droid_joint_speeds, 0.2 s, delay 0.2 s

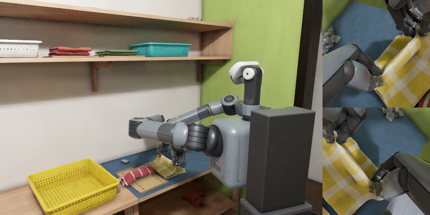R joints 109 4 -103 64 -85 81 -47, 480 169 71, -6 19 -98, 60 -78 -19, 0, tips 18 41 123, 24 58 124, 6 53 126, -13 48 121. L joints 73 61 -74 82 114 -67 -55, 614 219 72, -6 19 -98, -8 98 19, 0, tips 16 -40 124, 24 -53 126, 6 -52 126, -13 -48 121. Torso joints 604. Base. Camera -714 583 663, 94 -26 -20, -27 -96 -2

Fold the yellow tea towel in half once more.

[-0.03, -0.03, -0.10, 0.01, -0.07, -0.01, 0.04, 1.00, 0.000, 0.000, 0.000, 0.000, 0.000, 0.000, 0.000, 0.000, 0.000, 0.000, 0.000, 0.000, -0.02, -0.09, -0.06, -0.07, 0.06, 0.17, -0.08, 1.00, 0.000, 0.000, 0.000, 0.000, 0.000, 0.000, 0.000, 0.000, 0.000, 0.000, 0.000, 0.000, 0.000, 0.000, 0.000, 0.00]
